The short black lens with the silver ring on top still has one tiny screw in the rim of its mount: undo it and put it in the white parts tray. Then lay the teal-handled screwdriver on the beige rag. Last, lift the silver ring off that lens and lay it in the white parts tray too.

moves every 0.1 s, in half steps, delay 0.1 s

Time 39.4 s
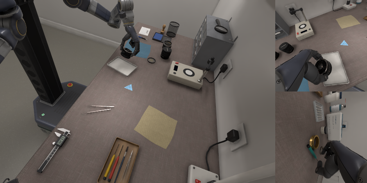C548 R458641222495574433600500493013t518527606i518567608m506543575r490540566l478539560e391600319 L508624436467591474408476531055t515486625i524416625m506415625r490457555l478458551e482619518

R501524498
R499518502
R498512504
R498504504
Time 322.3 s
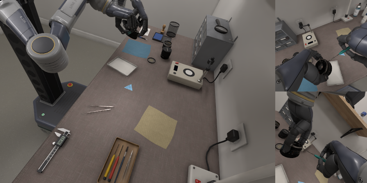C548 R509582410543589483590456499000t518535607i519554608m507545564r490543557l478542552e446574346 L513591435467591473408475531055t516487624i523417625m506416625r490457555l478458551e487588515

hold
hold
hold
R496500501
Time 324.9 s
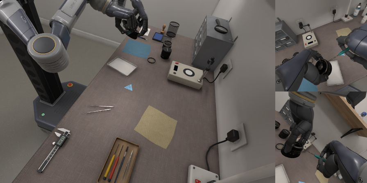C548 R509583411543589483590456500000t518535607i519554608m507545564r490543557l478542552e447574346 L513591435467591473408475531055t516487624i524417625m505417625r490457555l478458551e487588515

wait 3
R498498501
hold
hold
R496500501
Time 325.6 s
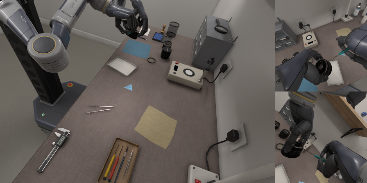C548 R509583411543589483590456499000t518535607i519554608m507545564r490543557l478542552e447574347 L513591435467591473408475531055t515487624i524417625m505416625r490457555l478458551e487588515

hold
hold
hold
R498498501
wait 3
R496500501498498490500
R496500500495494483500
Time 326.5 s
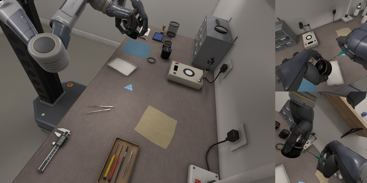C548 R509583411544588483590455500000t518535607i519554608m507545564r490543557l478542552e446574346 L513591435467591473408475531055t515487624i524417625m505416625r490457555l478458551e487588515

R496500500496492478500
R496500500496492478500
R496500500496492478500
R496502500495492476500e477508479
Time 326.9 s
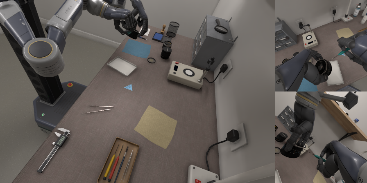C548 R509583411558579483581442507000t518535607i519554608m507545564r490543557l478542552e442578342 L513591435467591473408475531055t515486624i524417625m505416625r490457555l478458551e487588515

R496502500495492476500
R496500500494492479500
R496500501494492479500
R496500500496492478500
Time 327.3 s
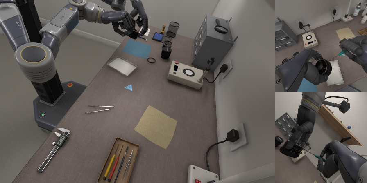C548 R509582411572567484569429514000t518535607i519554608m507545564r490543557l478542552e437580339 L513591435467591473408475531055t515486624i524417625m505416625r490457555l478458551e487588515

R496500500496490478500
R497502499496492478500
R497502499496492478500
R496500501496492480500
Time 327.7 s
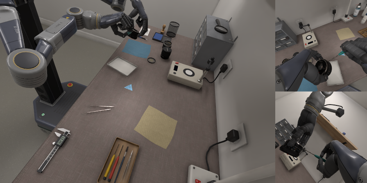C548 R510582411583554487555419520000t518535607i519554608m507545564r490543557l478542552e431584335 L513591435467591473408475531055t515486624i524417625m505416625r490457555l478458551e487588515

R496500501497496486500
R498500501e499496496
hold
hold
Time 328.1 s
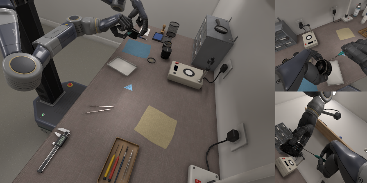C548 R510582411588546488548415524000t518535607i519554608m507545564r490543557l478542552e429584335 L513591435467591473408475531055t515486624i524417625m505416625r490457555l478458551e487588515

hold
hold
R498498501498496490500
R497500499495492483500
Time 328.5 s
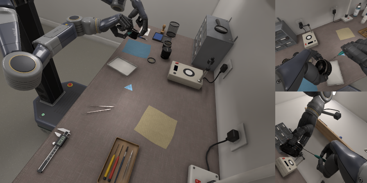C548 R510582411589544489545414524000t518535607i519554608m507545564r490543557l478542552e429585334 L513591435467591473408475531055t515486624i524417625m505416625r490457555l478458551e487588515

R496502500494492479500
R496500500496492478500
R497502499496492478500
R498502501495492476500
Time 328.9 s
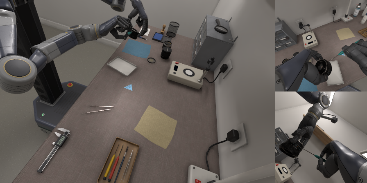C548 R510582411596529493529409530000t518535607i519554608m507545564r490543557l478542552e424587333 L513591435467591473408475531055t515486624i524417625m505416625r490457555l478458551e487588515

R498502501496492478500e493498494
R498500501496492478500
R497500499494492479500
R497500499494492479500
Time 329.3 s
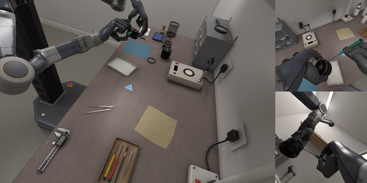C548 R510582411599512498512407535000t518535607i519554608m507545564r490543557l478542552e422587332 L513591435467591473408475531055t515486624i524417625m505416625r490457555l478458551e487588515

R498500501496492478500
R498500501496492478500
R498502501496492478500
R498500501495492476500
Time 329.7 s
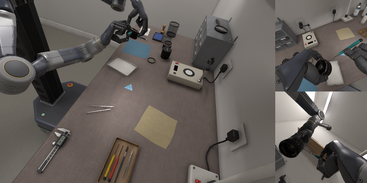C548 R510582411600495504494408538000t518535607i519554608m507545564r490543557l478542552e424586332 L513591435467591473408475531055t515486624i524417625m505416625r490457555l478458551e487588515

R498500501495492476500
R498500501494492479500
R497500499494492479500
R498500501496492478500
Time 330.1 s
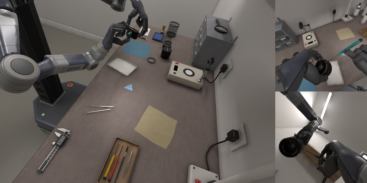C548 R510581411597479511476412541000t518535607i519554608m507545564r490543557l478542552e427585333 L513591435467591473408475531055t515486624i524417625m505416625r490457555l478458551e487588515

R498500501496492478500
R498502501496492478500
R498500501496492478500
R500500500496492478500
